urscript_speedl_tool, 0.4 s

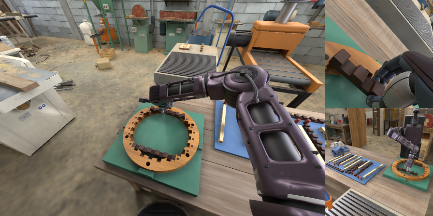R 9 446 429, 5 100 -4, 30 3 95, 16, tips 13 25 104, 20 54 105, 6 53 105, -8 35 47, -18 35 43. Base. Camera 530, 0 70 71, 100 0 0

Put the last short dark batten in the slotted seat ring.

speedl(in_tool([-0.002, -0.001, 0.011, -0.04, -0.01, 0.00]), a=5)
rq_move(251)
set_thumb([0.000, 0.000, 0.000])
set_index([0.000, 0.000, 0.000])
set_middle([0.000, 0.000, 0.000])
set_ring([0.000, 0.000, 0.000])
set_little([0.000, 0.000, 0.000])
set_base([0.000, 0.000, 0.000])
